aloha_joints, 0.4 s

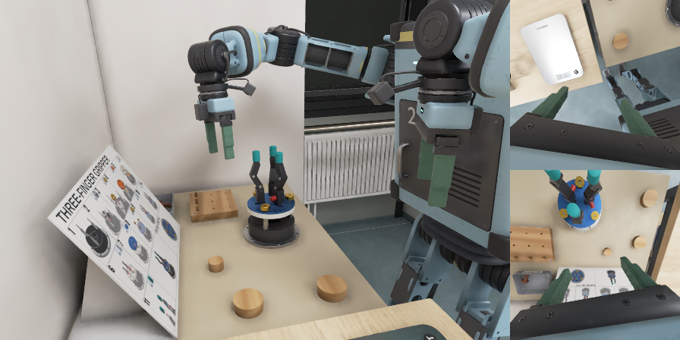R joints 114 31 -108 77 -69 82 32, 528 -190 261, -3 9 -100, -19 98 10, 90. L joints 98 50 -74 134 -78 102 -129, 291 194 284, 0 0 -100, -57 -82 0, 94. Torso joints 520. Base. Camera 663 553 473, -26 -91 -33, -96 29 -4
[1.710, 0.879, -1.290, 2.343, -1.354, 1.774, -2.258, 0.86, 1.984, 0.541, -1.887, 1.350, -1.197, 1.434, 0.551, 0.82, 0.520, 0.000, 0.000, 0.000]

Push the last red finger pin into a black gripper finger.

[1.709, 0.878, -1.291, 2.342, -1.354, 1.774, -2.258, 0.86, 2.031, 0.463, -1.883, 1.413, -1.232, 1.470, 0.314, 0.82, 0.520, 0.000, 0.000, 0.000]
